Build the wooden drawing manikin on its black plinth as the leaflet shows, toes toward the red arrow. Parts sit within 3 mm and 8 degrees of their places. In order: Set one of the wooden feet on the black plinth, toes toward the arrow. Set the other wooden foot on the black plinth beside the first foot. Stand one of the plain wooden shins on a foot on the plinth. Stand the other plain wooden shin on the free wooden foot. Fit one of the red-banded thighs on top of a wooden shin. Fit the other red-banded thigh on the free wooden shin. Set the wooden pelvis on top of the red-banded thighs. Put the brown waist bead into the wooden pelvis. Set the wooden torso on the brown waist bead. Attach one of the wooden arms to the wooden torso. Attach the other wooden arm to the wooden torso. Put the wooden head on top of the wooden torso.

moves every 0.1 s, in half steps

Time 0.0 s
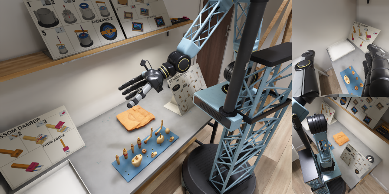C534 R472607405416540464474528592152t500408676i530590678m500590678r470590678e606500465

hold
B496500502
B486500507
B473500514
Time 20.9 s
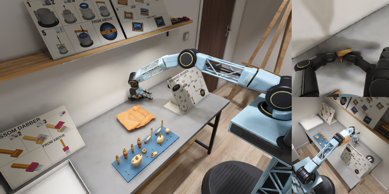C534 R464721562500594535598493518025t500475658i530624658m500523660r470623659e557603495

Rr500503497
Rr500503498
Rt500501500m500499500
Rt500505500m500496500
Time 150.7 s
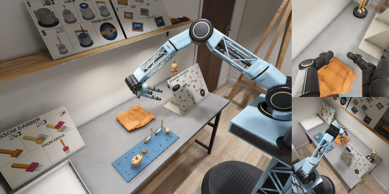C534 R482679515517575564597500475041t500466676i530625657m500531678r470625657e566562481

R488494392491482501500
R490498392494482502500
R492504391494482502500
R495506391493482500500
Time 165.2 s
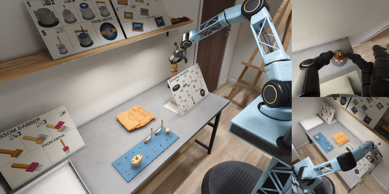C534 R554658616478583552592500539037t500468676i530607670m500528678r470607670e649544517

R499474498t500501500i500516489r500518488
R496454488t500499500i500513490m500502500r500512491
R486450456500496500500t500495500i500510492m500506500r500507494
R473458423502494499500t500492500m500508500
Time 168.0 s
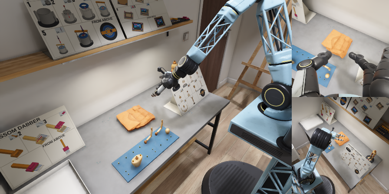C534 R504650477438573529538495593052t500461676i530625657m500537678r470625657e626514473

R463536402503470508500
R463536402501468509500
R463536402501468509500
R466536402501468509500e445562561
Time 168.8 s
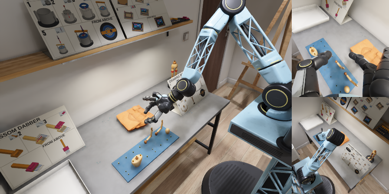C534 R489666435424565499493493600052t500461676i530625657m500537678r470625657e602538494

R466544409499468508500
R466546409499468508500
R464552410497466510500
R468558415497466510500
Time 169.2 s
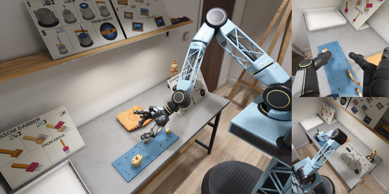C534 R481676415423561480470493595052t500461676i530625657m500537678r470625657e587555499

R469562421497468510500
R470562426497468510500
R475560437496466508500
R481554455496470508500
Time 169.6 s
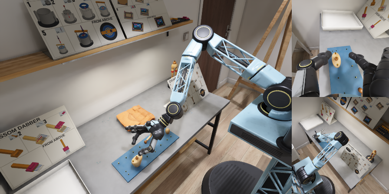C534 R475688399427556461449492585052t500461676i530625657m500537678r470625657e575577504

R490546475498482504500
R496538491
R498522497
R498508501498500501500
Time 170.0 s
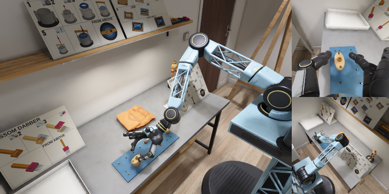C534 R474695396428555457444492583052t500461676i530625657m500537678r470625657e572588506

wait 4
R501500502
hold
R501500502
hold
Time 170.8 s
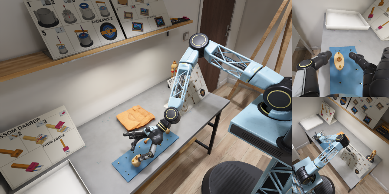C534 R475695396428554457444492583052t500461676i530625657m500537678r470625657e573589507

hold
R500502500
R500516500
R501532502
R501546502500502500500
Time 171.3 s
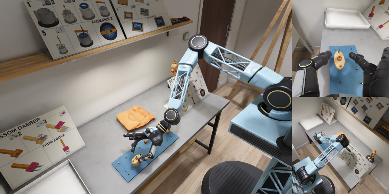C534 R475698397428554457444492583052t500461676i530625657m500537678r470625657e572592508

R501548502
R502542499500502500500
R500530500
R500516500
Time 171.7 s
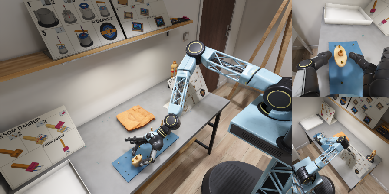C534 R475707397428554457445492583052t500461676i530625657m500537678r470625657e570601509

hold
hold
hold
Rt500503500m500496500
Rt500505500m500494500
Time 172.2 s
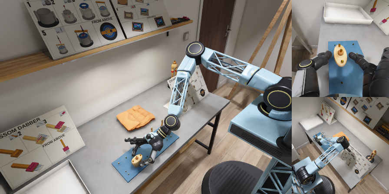C534 R475708397428554458445492583050t500462676i530625657m500535678r470625657e570601509

hold
Rt500505500m500494500
Rt500505500m500494500
Rt500505500m500494500
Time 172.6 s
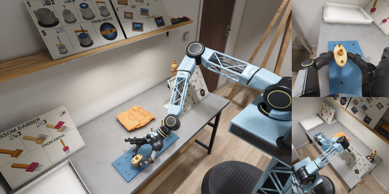C534 R475708397428554458445492583037t500468676i530625657m500529679r470625657e570601509

Rt500501500m500499500
Rt500505498i500498501m500491497r500498502
Rt500511497i500495505m500482494r500493506
Rt500516495i500493506m500475491r500493506
R500488500i500492506m500477492r500492506
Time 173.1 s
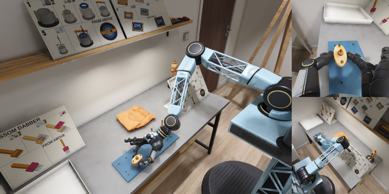C534 R475708397428554458445492583035t500469676i530620661m500527678r470620661e570601509

R500466500t500516495i500492506m500477491r500492506
R506444515i500492506m500477492r500492506
R514432541500502500500i500492505r500492505
R524432569500504500500i500492505r500492505e567436536
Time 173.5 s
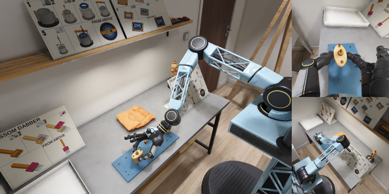C534 R476698400427554458446492584034t500469675i530610668m500526678r470610668e574591510

R527440584500506500500i500492505r500492505e578446545
R529446590500504500500i500492505r500492505
R531452593500504500500i500492504r500492504
R530452596500504500500
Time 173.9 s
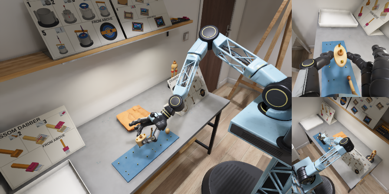C534 R482686419426554461449492586034t500469675i530600674m500526678r470600674e592580519

R532454595500504500500
R530456596500506500500i500497501r500496501
R530456596
R529456594500504500500
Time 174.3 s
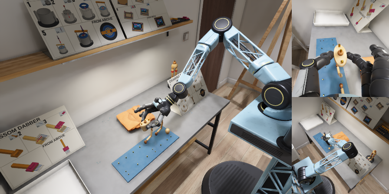C534 R488676439424555464452492588034t500469675i530596676m500526678r470595676e612571526

R530454596500506500500
R531454593
R532456595498504501500
R530456596498506501500
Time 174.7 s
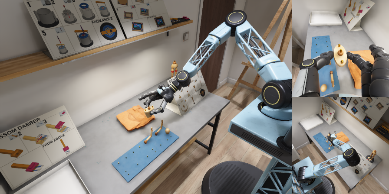C534 R495667459423554466456492589034t500469675i530595676m500526678r470594676e633564529

R530456596500506500500
R529454594500504500500
R530456596500504500500
R532458598500506500500
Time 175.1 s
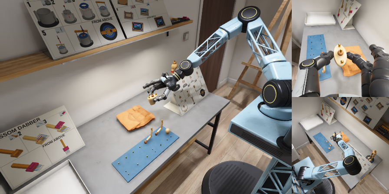C534 R501657480422555469459492591034t500469675i530595676m500526678r470594676e651560529

R532458598
R530460596501504502500
R532462597500506500500
R532464598500506500500
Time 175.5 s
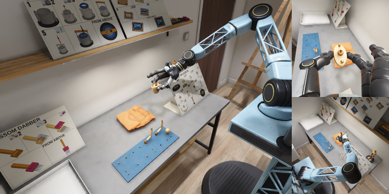C534 R508649501421555473463492592034t500469675i530595676m500526678r470594676e666557527

R533464599500506500500
R534470601
R535472600498504501500
R536478600498506501500
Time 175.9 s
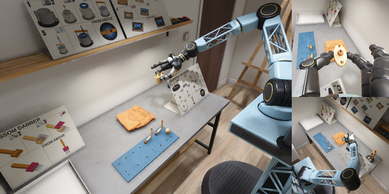C534 R514643519420555475465492593034t500469675i530595676m500526678r470594676e676558526

R538480600500506500500
R540484599500506500500
R543486599500506500500
R544490601500506500500
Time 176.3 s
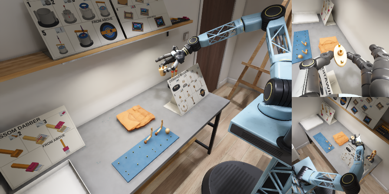C534 R523638543419554478470493595034t500469675i530595676m500526678r470594676e684560526

R544492601
R544494598500504500500e525526507
R546494600500506500500e520526508
R547494599503506500500e519524506
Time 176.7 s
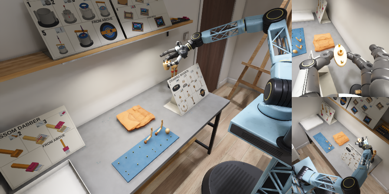C534 R533637564418554481473493596034t500469675i530595676m500526678r470594676e689565527

R544496598503506500500e513522508
R543498597500506500500e508524511
R545496596500506500500e504524512
R541496586500506500500e501524512
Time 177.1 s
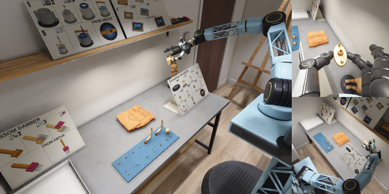C534 R542636585417554484476492597034t500469675i530595676m500526678r470594676e691571529

R534496574
R527496559500504500500
R520498547
R515498531
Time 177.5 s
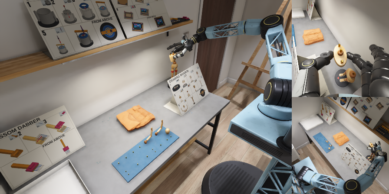C534 R549635599417554486479493597034t500469675i530595676m500526678r470594676e690575531

hold
R501500502502502499500
hold
hold
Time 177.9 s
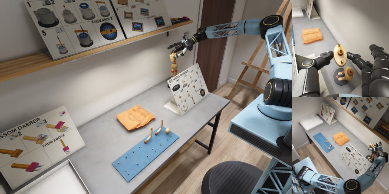C534 R549635600417554487479492598034t500469675i530595676m500526678r470594676e690574531

R505504518
R511506534499500498500
R514510548
R518510553497502500500
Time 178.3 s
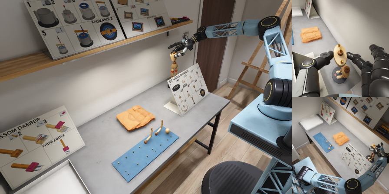C534 R551637607418555487479493598034t500469675i530595676m500526678r470594676e688577533

R518512553497502500500
R516512547
R509514533
R504516517499500498500
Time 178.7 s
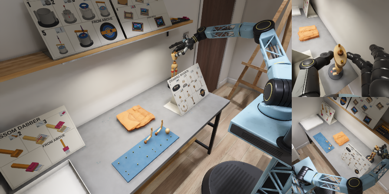C534 R554639616418555486480494598034t500469675i530595676m500526678r470594676e684583536

R502510506
R501504502
hold
hold
hold
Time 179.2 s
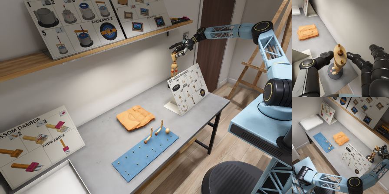C534 R555641617418555486480495598034t500469675i530595676m500526678r470594676e683584537

R500500500
R500504500500502500500
R500508500
R502508499
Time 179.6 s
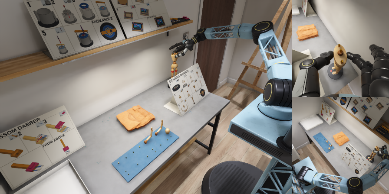C534 R555642617418555487481495598034t500469675i530595676m500526678r470594676e683584537

R500508500
R500510500
R499512498
R499512498
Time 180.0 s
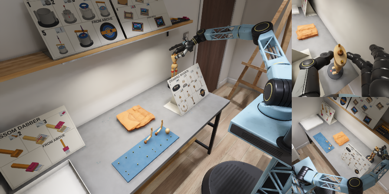C534 R555644617418555487481495598034t500469675i530595676m500526678r470594676e683585537

hold
R500500500
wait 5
Rt500514496m500479493
Rt500507498m500491497
Rt500499500m500500501
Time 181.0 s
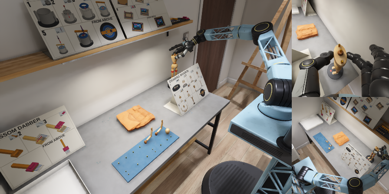C534 R555645617418555487481495598035t500469675i530595676m500527678r470594676e683585537

Rm500501500
Rt500499500
Rt500499500m500500499
Rt500498500i500504498m500502500r500504498
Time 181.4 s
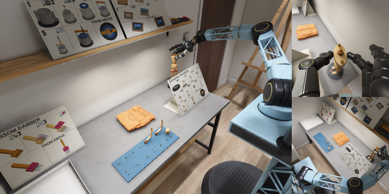C534 R555645617418555487481495598039t500467676i530595676m500529678r470594676e683585537

Rt500495500i500508496m500506500r500509496
Rt500494500i500516491m500506500r500519490
Rt500497500i500516490m500504500r500517490
R502498499i500516490r500515490
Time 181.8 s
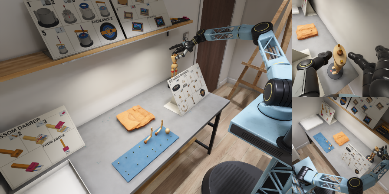C534 R555645617418555487481495598049t500462676i530611667m500535678r470612666e683585537

R510486503t500501500i500512492r500512491
R522468507i500510492
R535448498501502502500r500507495
R542434480503506500500i500504496m500499500r500504497
